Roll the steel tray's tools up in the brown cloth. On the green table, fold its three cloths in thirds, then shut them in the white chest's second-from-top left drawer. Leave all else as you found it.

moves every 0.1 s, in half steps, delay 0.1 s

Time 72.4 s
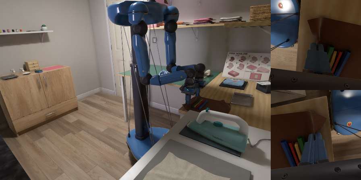C521 R593635520498600502424497565002e518590541 L623635553498600501576502435002e583590620

R515490488502500504500 L513490489502500504500
R517492486502500502500 L517492486502500504500
R516494484502500502500 L517494486504500504500
R516494484502500504500 L517494486504500504500
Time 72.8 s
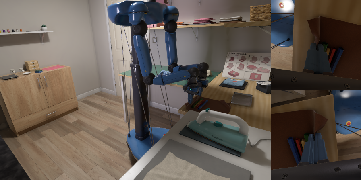C521 R596634518496600503424495565002e522589540 L626634551496600503576505435002e585589616

R517494486504500504500 L517494486502500504500
R517494486504500504500 L517494486502500504500
R518498484502500504500 L518498484
R518502484 L518502484502500502500
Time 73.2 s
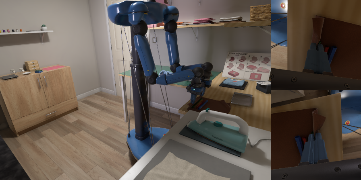C521 R600633514493600506424491565002e528588537 L629633548493600505576509435002e589588610

R518504484502500502500 L518504484502500502500
R518504484502500502500 L518502484502500502500
R520502484502500502500 L520502484502500504500
R518502484502500504500 L520504484
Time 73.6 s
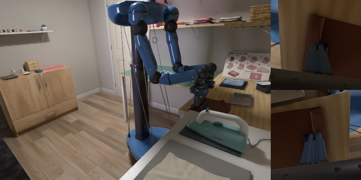C521 R605634510491599508424488564002e536585534 L634634543491599507576512436002e594586604

R518504484 L518504484502500502500
R518504484502500502500 L516502484502500502500
R511502491 L511500491
R504498498
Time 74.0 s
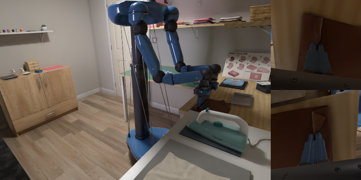C521 R608635507489599509425486564002e540583531 L638634540490599509575514436002e598584600

hold
hold
L498500500
hold
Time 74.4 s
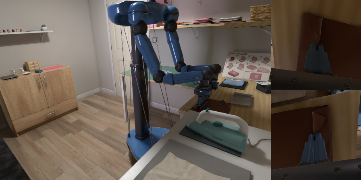C521 R608634507490599509425486564002e540583531 L638634540490599509576513436002e598584600

hold
L500502498
hold
hold
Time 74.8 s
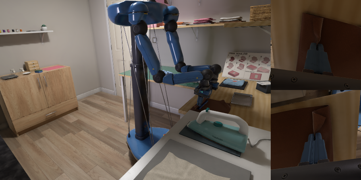C521 R608634507490599509425486564002e540583531 L638635540490599509576513436002e598584600

hold
R509504491 L509502493
R520506484 L518504484
R524506479 L524506479
R524508479 L524508479
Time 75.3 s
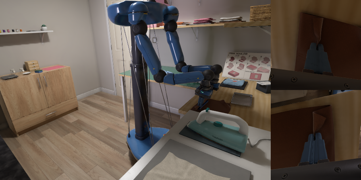C521 R610635506489599509425486564002e543582530 L640635538490599509575513436002e599583598

R524506479 L524506479
R522506482 L522506482
R517506486 L517504486
R511506491 L511504491
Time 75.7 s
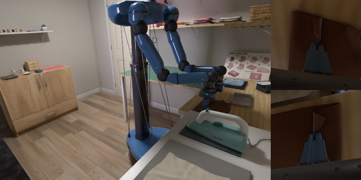C521 R616637501489599510425486564002e549579527 L645637533490599509576514436002e604580592

R511504491 L511506491
R511504491 L511506491
R511504491 L511504491
R509506491 L509506491
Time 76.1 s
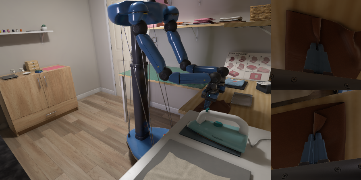C521 R618638499490599509425486564002e552577525 L648638531490599509575513436002e606578590

R504508496500500502500 L504508496500500502500
R500508500 L500508500502500502500
R498508504502500502500 L496508502502500502500
R496510504 L496508502502500502500
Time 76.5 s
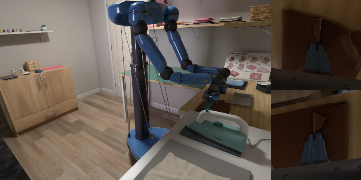C521 R619640498489599509425485564002e553576525 L649640531489599509575515436002e607577589

R496510502502500502500 L496510504502500502500
R496508502 L496508502502500502500
R498504502500500502500 L498506502
hold
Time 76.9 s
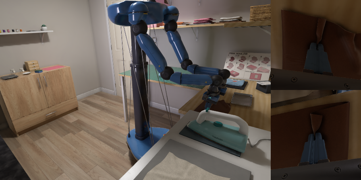C521 R619642498488599511425483564002e553576524 L648642531488599511575517436002e607577588

hold
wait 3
L500498500
L500498502500500502500
hold
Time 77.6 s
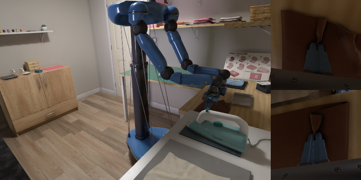C521 R618642499487599511425483564002e553576524 L648642531487599511575517436002e607577588

L500498500
hold
R498500500 L498500500
R494500505502500502500 L494500505
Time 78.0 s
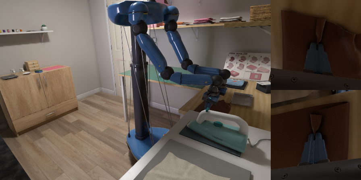C521 R618642499487599511425483564002e553576524 L648642531487598511575517436002e608577588

R489498509504500504500 L489500509502500502500
R487498509504500504500 L487498511504500504500
R487500509502500504500 L487498511504500504500
R487500511502500504500 L487498511502500504500
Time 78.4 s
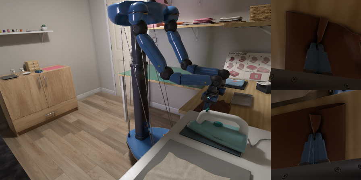C521 R616642500485598513425480564002e553576525 L646642533485598513575520437002e607578589

R487498511502500504500 L487500511502500504500
R487498511504500504500 L487500511502500504500
R487500511504500504500 L487498509502500504500
R493500507 L493498507
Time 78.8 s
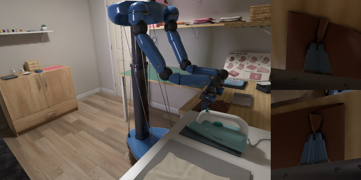C521 R613642503482597516426476563002e551578526 L643642536482597515574523437002e605579591

L498500502502500502500
hold
hold
hold
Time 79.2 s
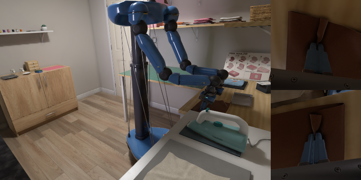C521 R613642503482597516426476563002e551578526 L643642536481597516574524437002e605579591

R500498500500500500510 L500498500500500500510
R500498500500500500505 L500498500500500500505
R500498500500500500508 L500498500500500500508
hold
R502500498 L500500500
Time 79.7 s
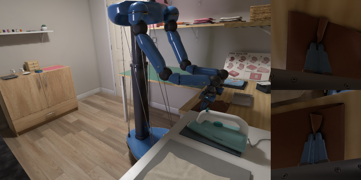C521 R613642503482597516426476563005e551578526 L643642536482597516574524437004e606579591

hold
R500500500
hold
R498498500500500500506 L500498500500500500506
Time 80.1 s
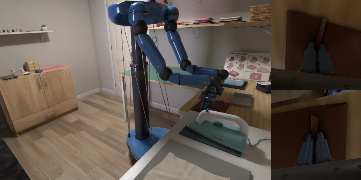C521 R613642503482597516426476563010e551577526 L643642536481597516574524437010e606579591

R500498500
L502500498
hold
hold
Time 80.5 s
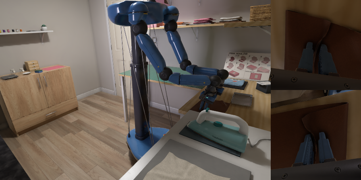C521 R613642503482597516426476563016e551577526 L643642536481597516574524437016e606578590

hold
R500496500498500498500 L498494502498500498500
R500488500496500496500 L498488502495500494500
R500482500495500494503 L500482500493500493503
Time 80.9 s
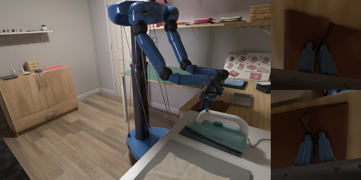C521 R613641503482597515426477563016e550578526 L643641536482597515574523437016e605580592

R500480500493500493500 L500480500493500493500
R498482500493500493500 L500482500495500494500
R500482502495500492500 L500482500495500494500
R501484506495500492517 L494486499495500492517
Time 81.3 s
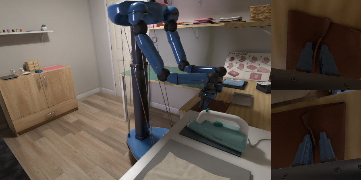C521 R613637503488599510425484564019e547580528 L643637536488599510575516436019e602581594

R499492514493500495500 L486492497493500493500
R500496520493500495519 L479494496493500493519
R500496524495500492500 L476496497495500494500
R500496524495500492519 L476496497495500494519
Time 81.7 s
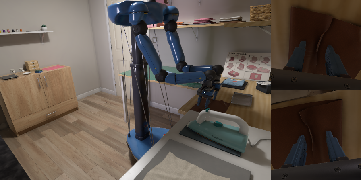C521 R613635506493600506424491565052e543583531 L640635535493600506576509436052e598584598

R499496524493500493500 L477496496493500493500
R500496524493500493519 L477496494493500493519
R500496522495500492500 L477498496495500492500
R502496518497500494500 L484498498495500494500
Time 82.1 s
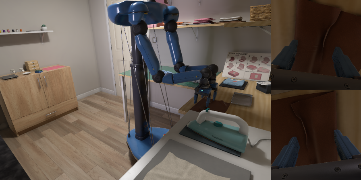C521 R614635511498600501424498565085e538585535 L635634534499600501576502435085e594586602

R499500508498500498500 L492498499
R500500502
hold
hold
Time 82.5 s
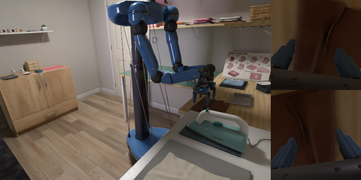C521 R613634513500600500424500565085e537585536 L633634534500600499576499435085e593586602

hold
R494508505500500500496 L492508505500500500496
R489516509 L487516509
R485518514500500500496 L485518512500500500496
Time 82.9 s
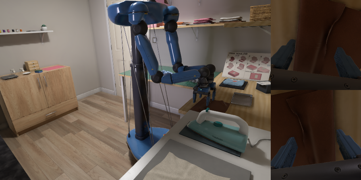C521 R613635513500600500424500565085e537585536 L633635534500600500576500435085e592586603

R487516513 L487516509500500500496
R493516507500500500496 L490516505500500500496
R498514502 L496514502
R500514500500500500496 L500514500500500500495
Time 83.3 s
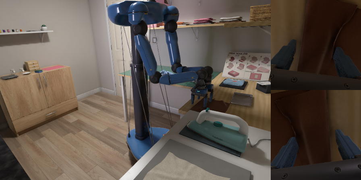C521 R611639516500600500424500565081e534586537 L630639536500600500576500435077e590587606

R500514500 L500514500
R500512500500500500495 L500512500
R500510500 L500510500
R498508500 L500508500
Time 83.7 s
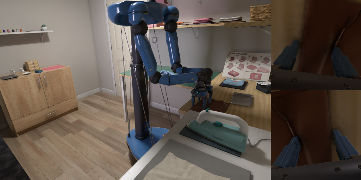C521 R611642516500600500424500565072e534586537 L630642536500600500576499435072e590587606

hold
hold
hold
hold
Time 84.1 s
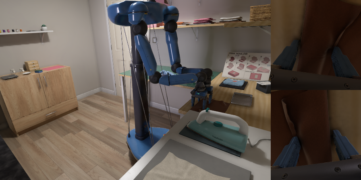C521 R611643516500600500424500565072e534586537 L630643536501600500576499435072e590587606

R500500500500500500496 L500498500500500500496
hold
R498498500500500500496 L500498500500500500496
L500498500500500500497
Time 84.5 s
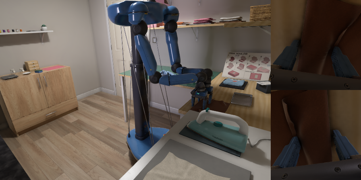C521 R611643516500600500424500565072e534586537 L630643536500600500576499435067e590587606

R500500500500500500496
R500500500500500500496
hold
hold
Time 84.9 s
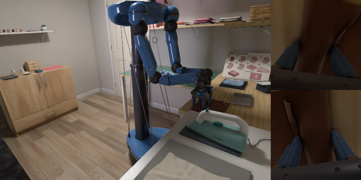C521 R611643516500600500424500565064e534586537 L630643536500600500576499435065e590587606

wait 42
R500500500500500500496 L500500502500500500496
R498500502 L498500502
R496500504500500500496 L496500502500500500496
R494500505 L494500505500500500505
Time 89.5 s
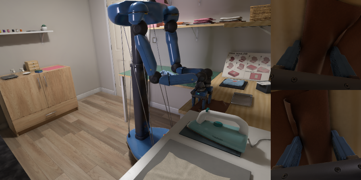C521 R611643516500600500424500565062e533586537 L630643536500600500576499435064e590587606

R494500505500500500496 L494500505
R494500505 L494498505500500500496
R494498505500500500496 L494498505
R496498504 L494500505500500500496
